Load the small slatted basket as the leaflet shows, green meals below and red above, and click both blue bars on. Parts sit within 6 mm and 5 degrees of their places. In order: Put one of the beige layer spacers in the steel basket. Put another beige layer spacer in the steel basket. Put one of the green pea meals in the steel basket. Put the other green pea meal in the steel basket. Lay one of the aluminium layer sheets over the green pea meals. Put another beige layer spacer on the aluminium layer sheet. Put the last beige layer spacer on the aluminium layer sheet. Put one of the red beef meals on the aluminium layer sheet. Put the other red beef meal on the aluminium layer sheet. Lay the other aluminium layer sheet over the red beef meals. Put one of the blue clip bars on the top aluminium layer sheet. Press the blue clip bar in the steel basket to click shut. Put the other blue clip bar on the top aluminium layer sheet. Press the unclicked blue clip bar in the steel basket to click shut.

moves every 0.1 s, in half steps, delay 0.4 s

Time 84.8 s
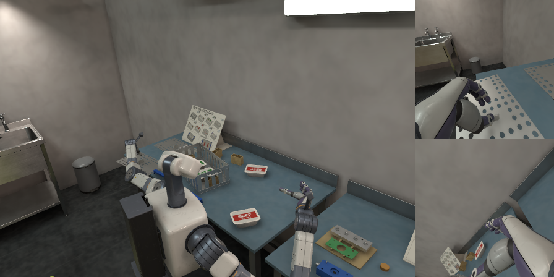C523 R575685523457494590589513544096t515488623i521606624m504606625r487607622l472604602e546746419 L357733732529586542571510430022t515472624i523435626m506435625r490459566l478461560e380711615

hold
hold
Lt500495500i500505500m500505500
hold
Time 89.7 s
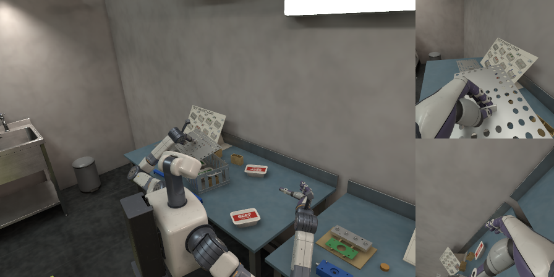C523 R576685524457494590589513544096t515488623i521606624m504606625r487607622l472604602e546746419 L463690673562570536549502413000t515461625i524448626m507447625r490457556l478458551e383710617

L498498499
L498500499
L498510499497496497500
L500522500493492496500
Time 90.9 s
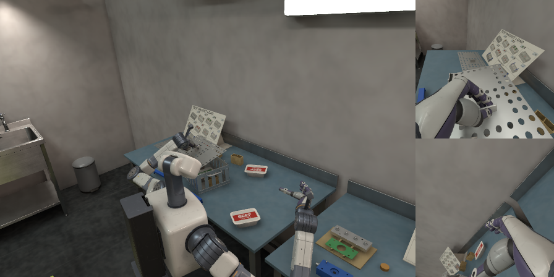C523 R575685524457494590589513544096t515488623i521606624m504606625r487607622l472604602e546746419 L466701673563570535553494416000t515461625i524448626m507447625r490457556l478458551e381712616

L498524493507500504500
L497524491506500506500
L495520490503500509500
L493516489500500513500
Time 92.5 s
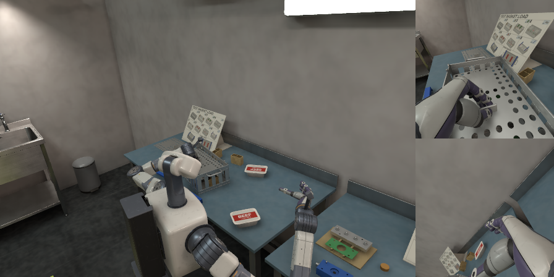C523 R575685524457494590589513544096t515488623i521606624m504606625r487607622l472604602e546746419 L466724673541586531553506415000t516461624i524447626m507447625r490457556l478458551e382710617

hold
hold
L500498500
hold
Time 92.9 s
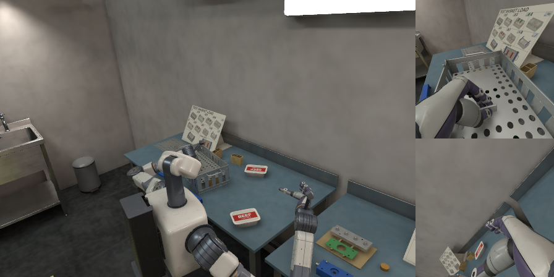C523 R575685524457494590589513544096t515488623i521606624m504606625r487607622l472604602e546746419 L466727673541586531553506415000t516461624i524447626m507447625r490457556l478458551e382710616

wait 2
L500500500t503486495i498507497m499507496
Lt501494498i499503499m500503499
Lt500501500i500499500m500499500
Lt500503500i500497500m500497500
Lt500504500i500495500m500495500
Lt500510500i500487500m500489500r500502504l501502503
Lt500508500i500490500m500491500r500501503l500501503
Lt500505500i500494500r500502507l501502506
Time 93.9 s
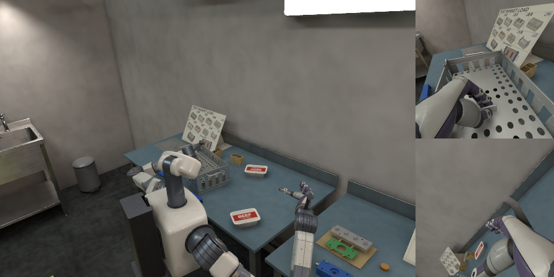C523 R575685524457494590589513544096t515488623i521606624m504606625r487607622l472604602e546746419 L466727673541586531553506415002t516463624i524446626m507445625r490457556l478458551e382710616

Lm500499500r500501504l500501503
Lt500499500r500500504
Lr500500502l500500502
L500484500r500500502
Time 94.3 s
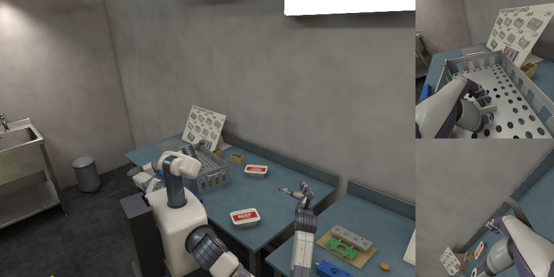C523 R575685524457494590589513544096t515488623i521606624m504606625r487607622l472604602e546746419 L466727673541586531553506415020t515471624i524435626m507436625r490458559l478459553e382710616

L500464500r500500502
L500444500r500500502l501500502
L502434501r500501501
L502422501r500501501
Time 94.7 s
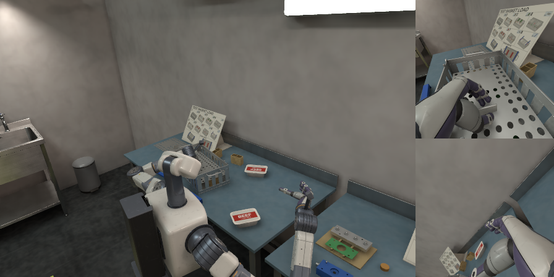C523 R575685524457494590589513544096t515488623i521606624m504606625r487607622l472604602e546746419 L466726673541586531553506415020t515471624i524435626m507436625r490459564l478460557e382710617

L500414500499500502500
L500408500
L500408500l500501500
L500420500
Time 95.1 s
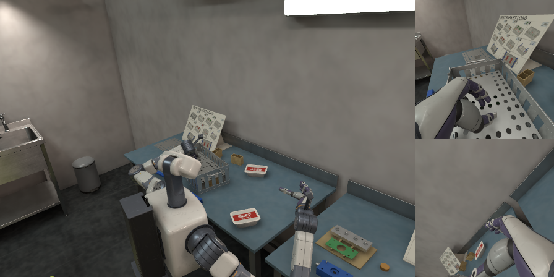C523 R575685524457494590589513544096t515488623i521606624m504606625r487607622l472604602e546746419 L466714673541586531553506415020t515471624i524435626m507436625r490459566l479460559e385708619

L500434500
L500460500
L500482500
hold
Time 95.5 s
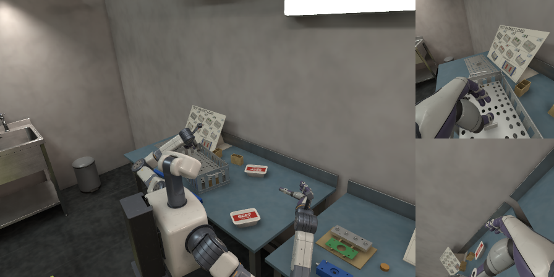C523 R575685524457494590589513544096t515488623i521606624m504606625r487607622l472604602e546746419 L466698673540586531553506415020t515471624i524435626m507436625r490460566l479461559e389703622

hold
hold
hold
R500498500 L500500500
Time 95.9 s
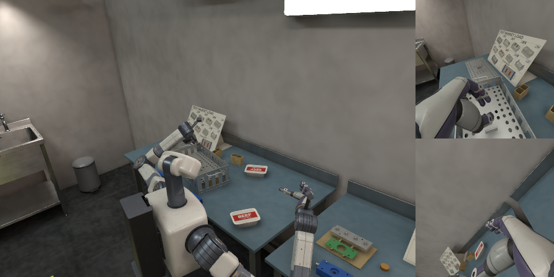C523 R575685524457494590589513544096t515488623i521606624m504606625r487607622l472604602e546746419 L466691673540586531553506415020t515471624i524435626m507436625r490460566l479461559e392698624

R500492500e500492500 L500494500e498492499
R500484500e500484500 L500484500e498482499
R500474500e498472499 L500472500e498470499
R500464500e498464499 L500462500e498462499
R500454500e500454500 L500452500e500454500
R500446500e504450501 L500446500e502450501
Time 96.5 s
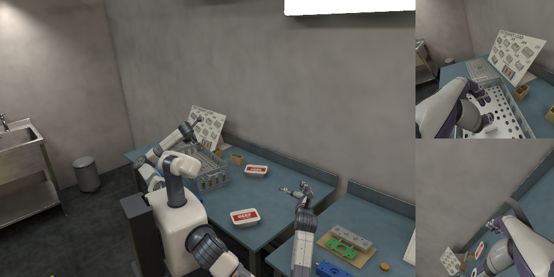C523 R575684524457494590589513544096t515488623i521606624m504606625r487607622l472604602e546745420 L466690673540586531553506415020t515471624i524435626m507436625r490460566l479461559e392698624

R500442500e508446502 L500442500e504448501
R500446500e506450502 L500448500e502452501
R500456500e500456500 L500458500e500458500
R500458500e498456499 L500458500e498458499
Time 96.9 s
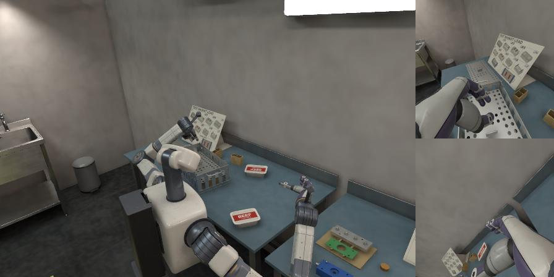C523 R575675524457494590589513544096t515488623i521606624m504606625r487607622l472604602e547736420 L466680673540586531553506415020t515471624i524435626m507436625r490460566l479461559e392688624

R500456500e498456499 L500456500e498456499
R500452500e500454500 L500452500e500454500
R500452500e502452501 L500452500e500454500
R500454500e500456500 L500454500e500456500
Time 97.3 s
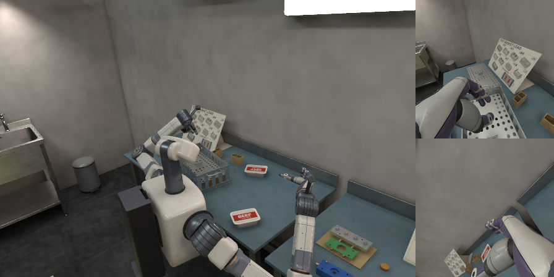C523 R575666524457494590589513544096t515488623i521606624m504606625r487607622l472604602e547728420 L466672673540586531553506415020t515471624i524435626m507436625r490460566l479461559e392681624

R500458500e498456499 L500458500e498456499
R500456500e498456499 L500456500e498454499
R500454500e500454500 L500454500e498454499
R500454500e500454500 L500454500e500456500
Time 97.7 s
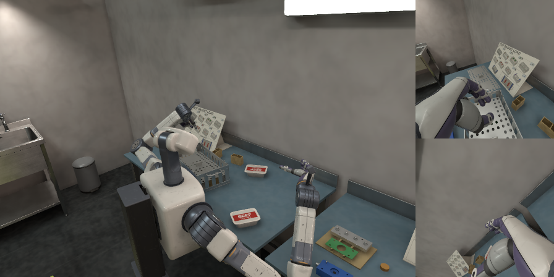C523 R575655524457494590589513544096t515488623i521606624m504606625r487607622l472604602e547717420 L466661673540586531553506415020t515471624i524435626m507436625r490460566l479461559e392669625

R500456500e500454500 L500454500e500456500
R500456500e500456500 L500456500e498456499
R500456500e500456500 L500456500e498456499
R500452500e500454500 L500454500e500454500
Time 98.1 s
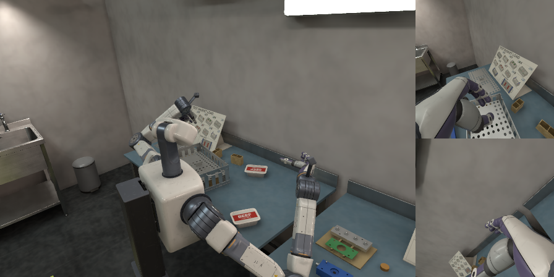C523 R575646524457494590589513544096t515488623i521606624m504606625r487607622l472604602e547708420 L466652673540586531553506415020t515471624i524435626m507436625r490460566l479461559e392660624

R500454500e500454500 L500454500e500454500
R500456500e498456499 L500456500e498456499
R500456500e498456499 L500456500e498456499
R500454500e498454499 L500454500e498454499
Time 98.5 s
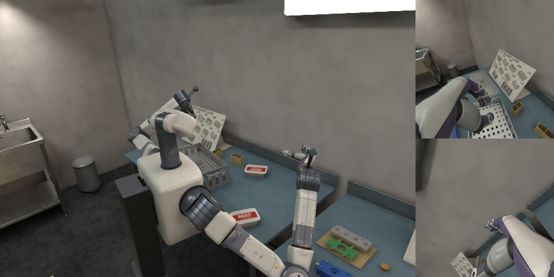C523 R575638524457494590589513544096t515488623i521606624m504606625r487607622l472604602e547699420 L466643673540586531553506415020t515471624i524435626m507436625r490460566l479461559e392651624

R500458500e496456499 L500458500e496456499
R500468500e493462496 L500468500e495462496
R500478500e495474496 L500478500e496474499
R500488500 L500488500
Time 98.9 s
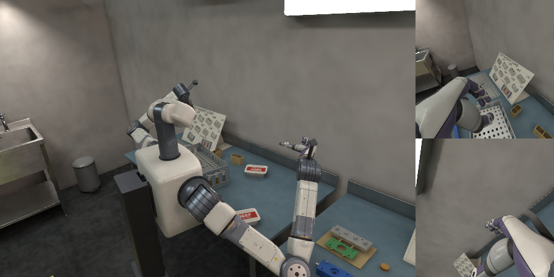C523 R575628524457494590589513544096t515488623i521606624m504606625r487607622l472604602e547690420 L466634673540586531553506415020t515471624i524435626m507436625r490460566l479461559e392642624

R500496500
hold
hold
hold
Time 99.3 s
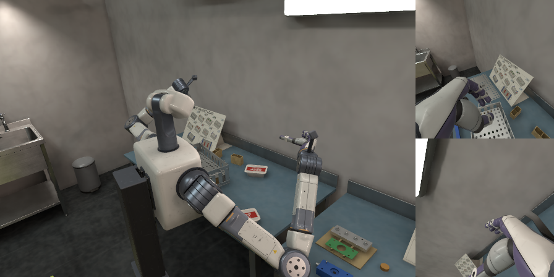C523 R575624524457494590589513544096t515488623i521606624m504606625r487607622l472604602e546685419 L465630673540586531553506415020t515471624i524435626m507436625r490460566l479461559e392637624

hold
B500500494
B500500480
B500500463
B500500449
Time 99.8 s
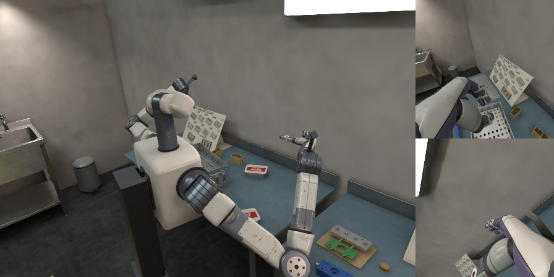C523 R575624524457494590589513544096t515488623i521606624m504606625r487607622l472604602e546684419 L466630673540586531553506415020t515471624i524435626m507436625r490460566l479461559e392637624

B500499440
B500499435
B500500436
B500500443
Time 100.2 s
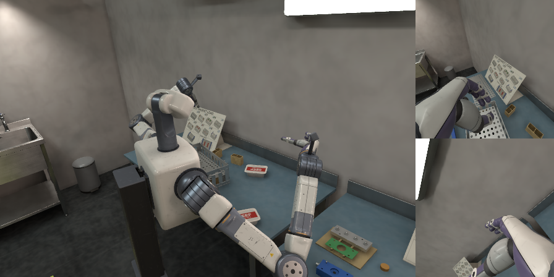C523 R577624513464494593592513537096t515488623i521606624m504606625r487607622l472604602e538684409 L479630671543586527546506411020t515471624i524435626m507436625r490460566l479461559e405637629

B500500455
B500500471
hold
hold
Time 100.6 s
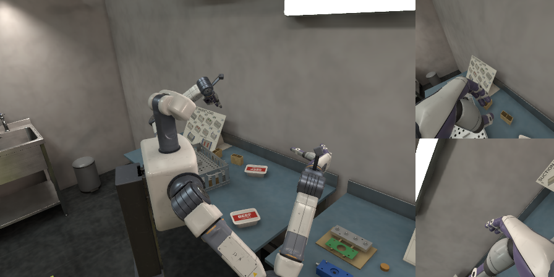C523 R580624489480494598597513520096t515488623i521606624m504606625r487607622l472604602e525684396 L510629661546586520530506405020t515471624i524435626m507436625r490460566l479461559e426636632

hold
hold
hold
hold
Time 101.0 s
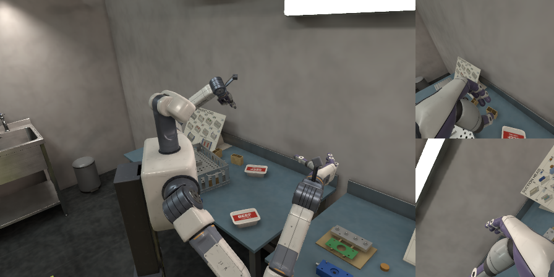C523 R579624476490494599598513511096t515488623i521606624m504606625r487607622l472604602e516684388 L526629654548586516521506402020t515471624i524435626m507436625r490460566l479461559e440636633

hold
hold
hold
L499500502
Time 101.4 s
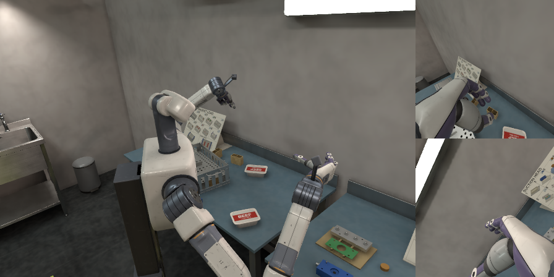C523 R579624477489494599598513511096t515488623i521606624m504606625r487607622l472604602e516684388 L525630654548586516521506402020t515471624i524435626m507436625r490460566l479461559e439637633

L497500510
L495500524503502503500
L489500543505504506500
L483504562508504509500
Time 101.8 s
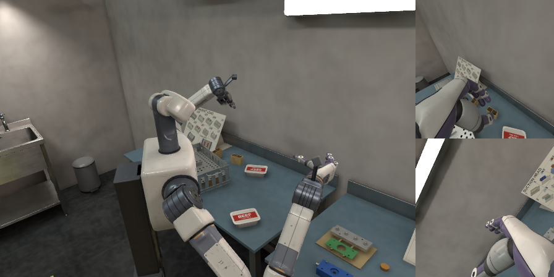C523 R579624477489494599598513511096t515488623i521606624m504606625r487607622l472604602e516684388 L525630654548586516521506402020t515471624i524435626m507436625r490460566l479461559e439637633

L475510580509506511500e489528496
L467518594510506514500e493536496
L462524603511508518500e491542495
L455538612513510525500e494544494
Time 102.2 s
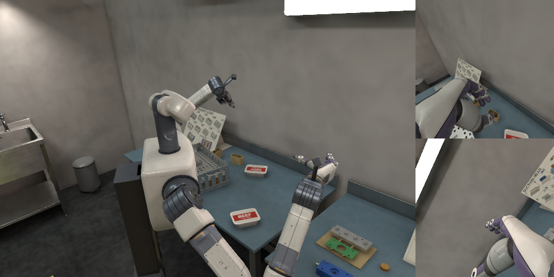C523 R579624477489494599598513511096t515488623i521606624m504606625r487607622l472604602e516684388 L524629659547587516520508402020t515471624i524435626m507436625r490460566l479461559e439638633

L447554618513510531500e500554492
L445568619514512536500e507560490
L446586615514516542500e514560490
L449600606512518550500e519562487
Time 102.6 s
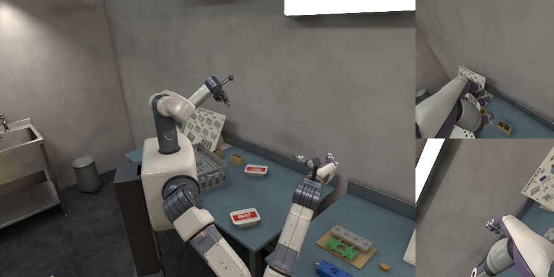C523 R579624477489494599598513511096t515488623i521606624m504606625r487607622l472604602e517684388 L517633679537590520513517402020t515470624i524435626m507436625r490460566l479461559e437646632

L455608593511522554500e527558487
L465614579508524555500e535554488
L475616568505528558500e540552485
L487612555505530560500e546546487
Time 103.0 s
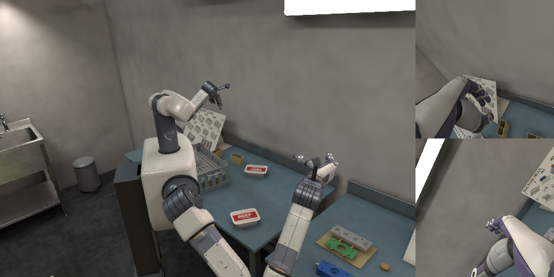C523 R579624477489494599598513511096t515488623i521606624m504606625r487607622l472604602e516684388 L507645700519595525500525403020t515470624i524435626m507436625r490460566l479461559e438654631

L500602542505532558500e546540485
L510590530504532554500e546534485
L514578521502530549500e544528486
L519564514502528542500e541524488
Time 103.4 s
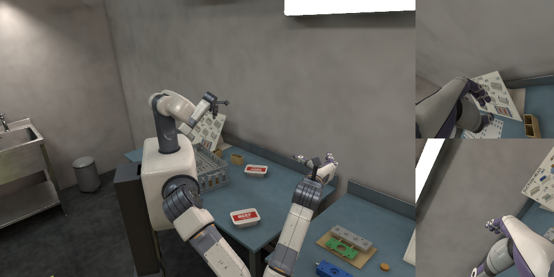C523 R579624477489494599598513511096t515488623i521606624m504606625r487607622l472604602e516684388 L498667717487595529474525407020t515470624i524435626m507436625r490460566l479461559e445665628

L520550510502524534500e533518489
L517536505503520526500e526512491
L511524504502514520500e516508495
L506512502
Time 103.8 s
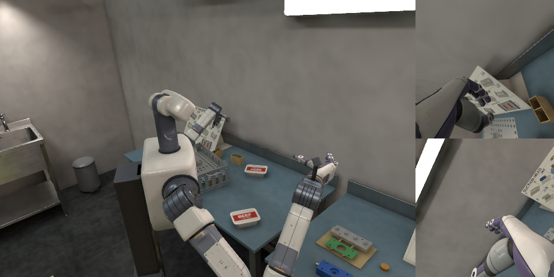C523 R579624477489494599598513511096t515488623i521606624m504606625r487607622l472604602e516684388 L498685724460585536448512415020t515470624i524435626m507436625r490460566l479461559e454671626

hold
L500500500500500500500
hold
hold
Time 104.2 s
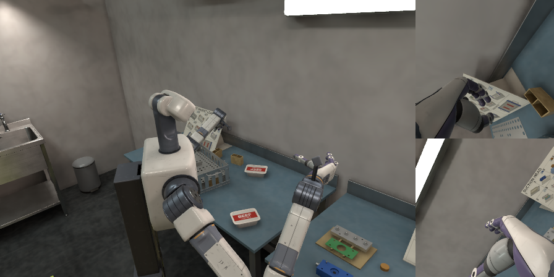C523 R579624477489494599598513511096t515488623i521606624m504606625r487607622l472604602e516684388 L501693726449574544435500424020t515470624i524435626m507436625r490460566l479461559e460674624

L500532500t500510500i500490500m500490500
L500566500t500522500i500478500m500478500
L501596498t500533500i500468500m499469500
L500600500t500531499i499473500m499470500
L501594498m500480499
